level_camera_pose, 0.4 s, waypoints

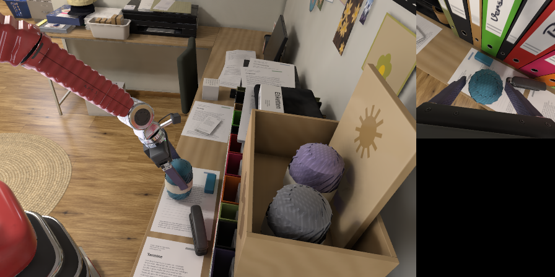R -43 672 631, 43 90 10, 23 -1 -97, 110. Camera 781, 5 64 77, 100 -7 0
R489668408543590510523499403110

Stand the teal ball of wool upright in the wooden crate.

R489668408544589510523499403064
